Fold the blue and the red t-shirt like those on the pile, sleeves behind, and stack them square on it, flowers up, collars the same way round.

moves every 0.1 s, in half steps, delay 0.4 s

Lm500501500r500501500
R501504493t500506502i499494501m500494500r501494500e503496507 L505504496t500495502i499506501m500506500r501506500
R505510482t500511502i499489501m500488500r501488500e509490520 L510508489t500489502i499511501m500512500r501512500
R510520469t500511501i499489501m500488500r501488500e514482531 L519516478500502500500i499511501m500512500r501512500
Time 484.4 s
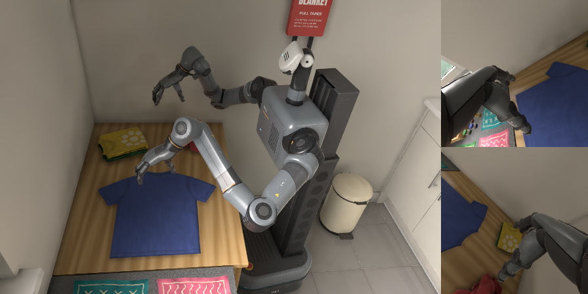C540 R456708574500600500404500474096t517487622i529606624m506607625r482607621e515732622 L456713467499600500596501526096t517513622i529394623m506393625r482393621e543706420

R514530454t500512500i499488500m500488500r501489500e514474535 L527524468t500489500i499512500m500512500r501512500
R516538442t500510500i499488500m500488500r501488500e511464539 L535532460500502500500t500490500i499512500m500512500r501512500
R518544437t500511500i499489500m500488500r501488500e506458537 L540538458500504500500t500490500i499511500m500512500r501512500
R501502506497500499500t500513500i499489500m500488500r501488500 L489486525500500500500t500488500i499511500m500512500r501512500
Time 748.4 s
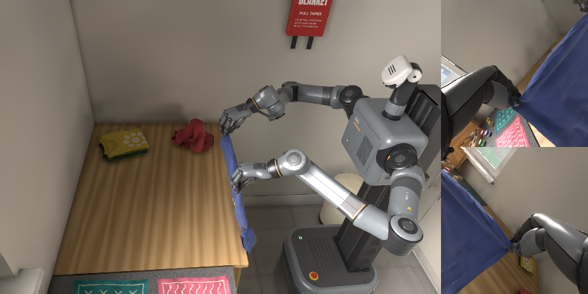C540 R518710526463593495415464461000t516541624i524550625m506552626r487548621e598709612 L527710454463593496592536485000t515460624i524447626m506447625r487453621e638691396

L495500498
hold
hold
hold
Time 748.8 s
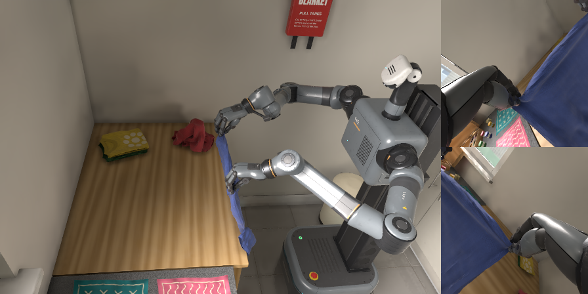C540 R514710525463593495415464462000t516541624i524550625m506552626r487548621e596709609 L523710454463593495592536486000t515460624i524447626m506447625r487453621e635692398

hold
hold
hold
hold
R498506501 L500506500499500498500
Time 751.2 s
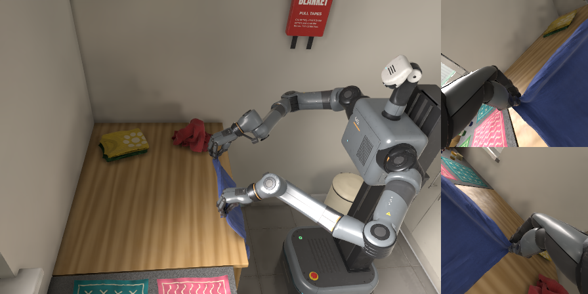C540 R510746528474596496409474466000t516541624i524550625m506552626r487548621e601721608 L519745456475597497596525491000t515460624i524447626m506447625r487453621e630707403

hold
hold
hold
hold
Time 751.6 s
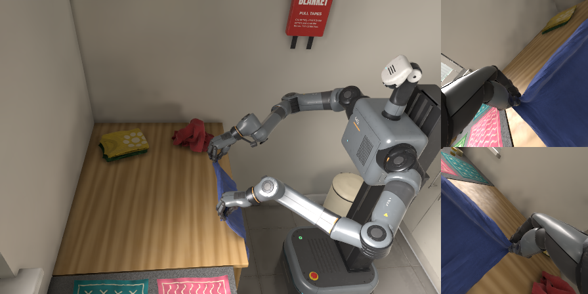C540 R510750528475597496409475467000t516541624i524550625m506552626r487548621e602723608 L520750457476597496597524492000t515460624i524447626m506447625r487453621e630710404

hold
B501500500
B507500500
B519500500
R496504502501500497500 B533500500
B545500500
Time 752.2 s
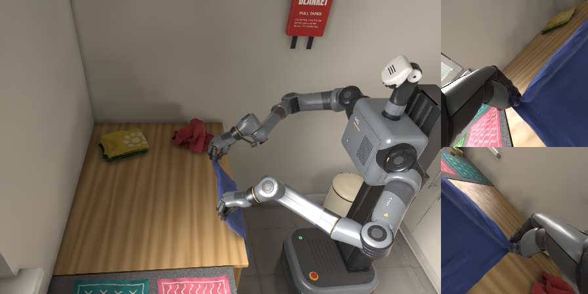C540 R510750528475597496409475467000t516541624i524550625m506552626r487548621e602723608 L520750457476597497597524492000t515460624i524447626m506447625r487453621e630710404

B553500500
B558500501
R500498500 B560500501
B557500500
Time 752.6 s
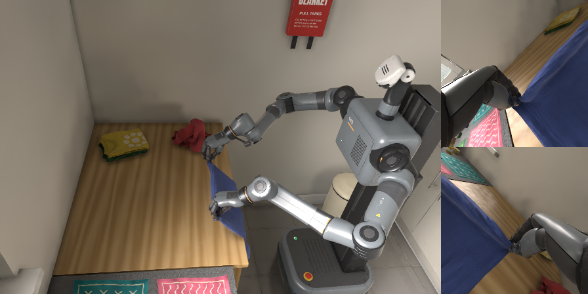C540 R501750527475597497409476467000t516541624i524550625m506552626r487548621e594723607 L510750456475597497597524492000t515460624i524447626m506447625r487453621e623710403

B552500500
B544500500
L502498499 B532500500
B520500500
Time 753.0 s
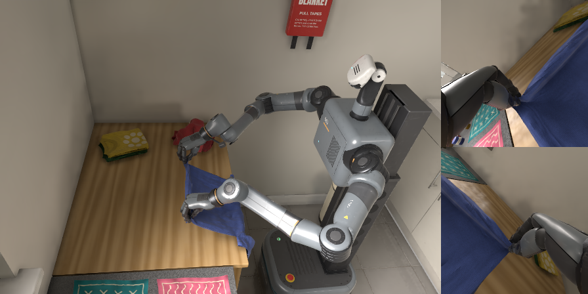C540 R475750524476597497409476467000t516541624i524550625m506552626r487548621e569723604 L484750452476597497597524492000t515460624i524447626m506447625r487453621e598710400

hold
hold
hold
hold
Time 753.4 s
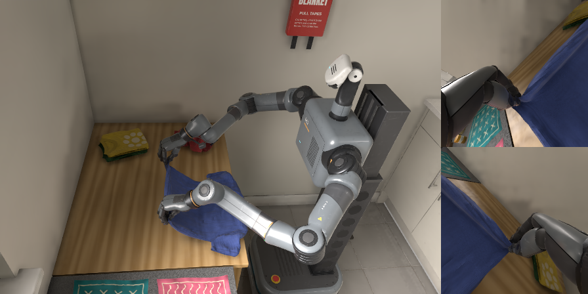C540 R457751521476597497409477467000t516541624i524550625m506552626r487548621e550723601 L466751450476597497597523492000t515460624i524447626m506447625r487453621e579710397

hold
hold
hold
hold
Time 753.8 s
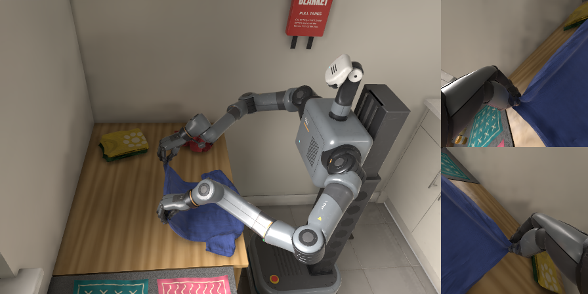C540 R457750521476597497409476467000t516541624i524550625m506552626r487548621e548723601 L467750450476597497597524492000t515460624i524447626m506447625r487453621e577710397

hold
hold
R495504498 L496504500
R490510498499500498500 L492508497501500497500
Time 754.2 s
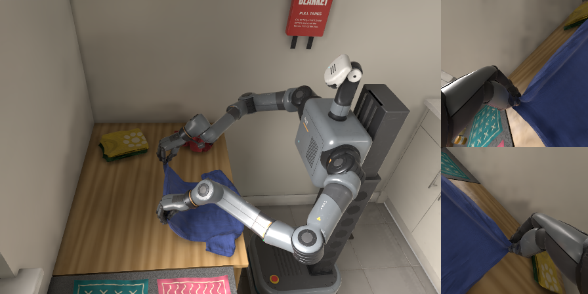C540 R457750521476597497409476467000t516541624i524550625m506552626r487548621e548723601 L467750450476597497597524492000t515460624i524447626m506447625r487453621e577710397

R483516497500500496500 L485516496500500496500
R478522495502502495500 L480522494500498496500
R473526495502502495500 L477526493500498496500
R471530494499502494500 L474530492499498494500
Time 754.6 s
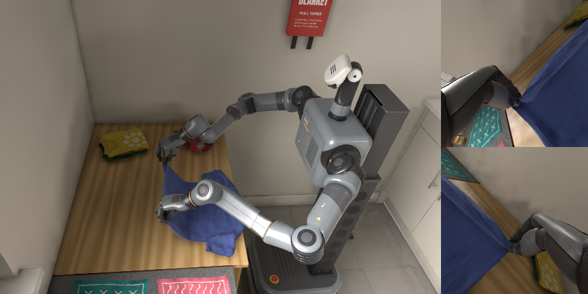C540 R456751521476597497409476467000t516541624i524550625m506552626r487548621e548723601 L466751450476597497597524492000t515460624i524447626m506447625r487453621e577710397

R471532494499502494500 L475532494501500493500
R473536495501502493500 L477534493502500495500
R473534495501500493500 L479534492500498496500
R475534494499500494500 L481536491499498494500
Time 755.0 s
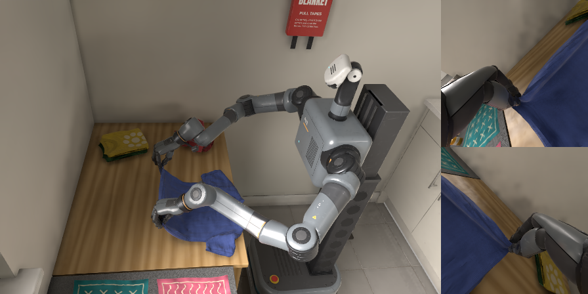C540 R451756520480598498407481467000t516541624i524550625m506552626r487548621e546723596 L462756448480598498598520493000t515460624i524447626m506447625r487453621e574711400

R477536493499502494500 L481536493501498493500
R478538495501502493500 L481536493501498493500
R478538495501502493500 L481536493501500493500
R480538494502502495500 L484538494501500493500
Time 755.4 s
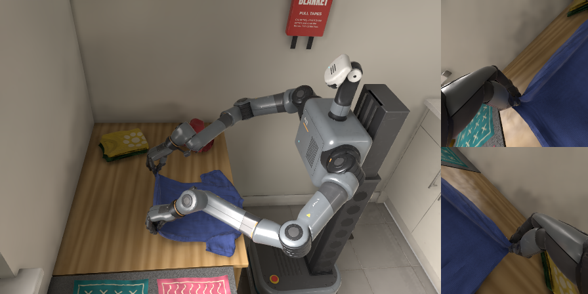C540 R445764518486599498406486468000t516541624i524550625m506552626r487548621e543723590 L457764447485599498599515494000t515460624i524447626m506447625r487453621e570713404

R483536497502500495500 L486536493499498494500
R486530498500500496500 L489530494500498496500
R490524498500500496500 L492522497
R495518498 L497516497499500498500
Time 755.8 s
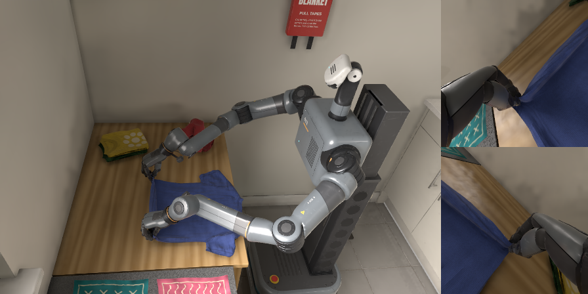C540 R440772517491600499405491469000t516541624i524550625m506552627r487548621e540724582 L453772446491600499599509495000t515460624i524447626m506447625r487453621e566715409

R497506499 L499508498
R498500501500502500500
hold
hold
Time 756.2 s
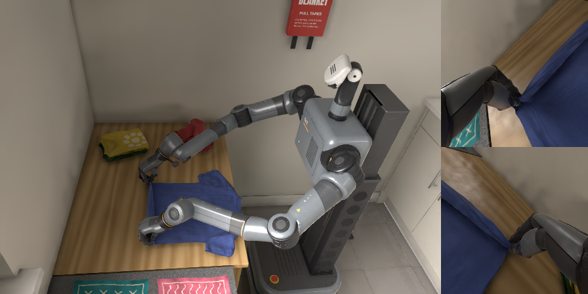C540 R438778516495600499405495469000t516541624i524550625m506552627r487548621e538724575 L451778445494600500600506496000t515460624i524447626m506447625r487453621e563717414

R503504501 L501504497501500497500
R504508500500500496500 L502508499500500496500
R504510500 L503508501500500496500
R503506501500500496500 L502508499500500496500
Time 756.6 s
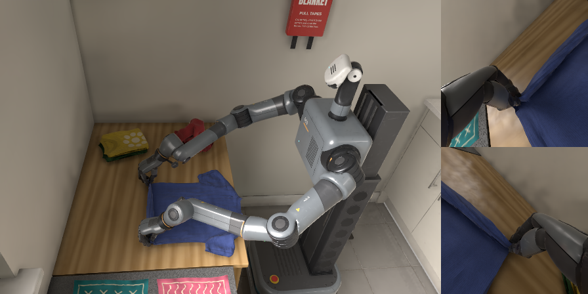C540 R438779516495600499405495470000t516541624i524550625m506552627r487548621e538724574 L450779445494600499600506496000t515460624i524447626m506447625r487453621e562717414

hold
R501502502
hold
hold
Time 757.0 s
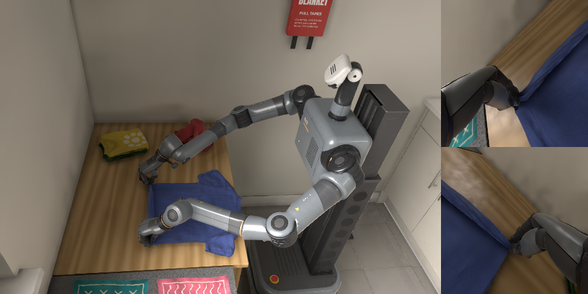C540 R438780516497600499405497470000t516541624i524550625m506552627r487548621e538724573 L451780445497600500600503496000t515460624i524447626m506447625r487453621e562717415

R497502499 L497502499
R495502498t504522489i499490495m500494495r499507501 L496502500t504477489i499511494m500504496r499493501e493492503
R493500499t502498498i501509500m500512500r499516501 L494502501t502502498i501493499m500489500r499484501
R493500499t501480500i502520500m500523501r498527502 L493500499t501521500i502482500m500480500r498473502
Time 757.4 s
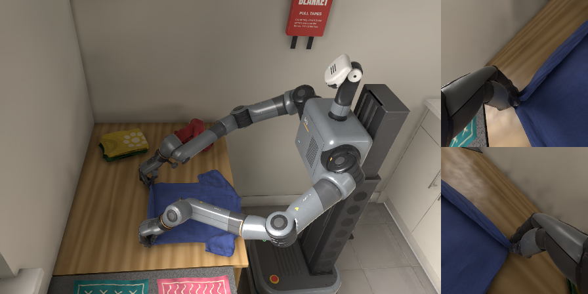C540 R439780516498600499405498470000t516541624i524550625m506552627r487548621e538724573 L451780445498600500600502496000t515460624i524447626m506447625r487453621e561717416

R493500499t501476501i502523500m500519500r498519500 L494500501t502525500i502479499m500483499r498481500
R495500498t500476501i502520499m500513498r499509498 L494498501t501523500i502482499m500486499r499491499
R496498495t500490500i501509500r500504498 L495498502t500509499i501492499m500494499r500495498
R496498495t500498500i500502500 L494500501t500502500i500498500
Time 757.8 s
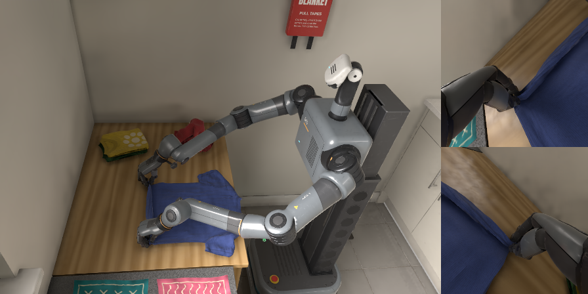C540 R438781516499600500405498470000t516541622i524555625m506558626r487558622e538723572 L450781445498600500600502496000t516459623i524443625m506441625r487443622e560716416

R495500498r500503500 L494500501i500501501m500500501r500497500
R494500501 L494500501t500499501
R495500498i500499500 L494500501t500499500i500501500
R497500497 L494500501
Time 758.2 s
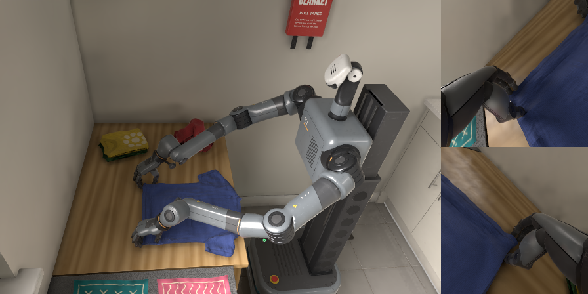C540 R436781515498600500405498470042t517517624i526577625m506575625r485573621e537723570 L449780445498600500600502496042t517483623i526424624m506425624r485427621e560716417

R497500499
hold
hold
hold
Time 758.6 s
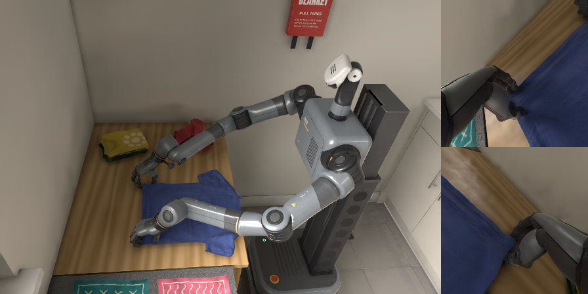C540 R435781515499600500405498470040t517518624i526575625m506575624r485575621e537722568 L447781445498600500600502496040t517482624i526425625m506425625r485425621e559716419

R497490499 L497490499
R494480501501500502500 L494480496
R493476503 L492476497499500503500
R493478503499500503500 L492476497
R495478502 L494478496499500503500
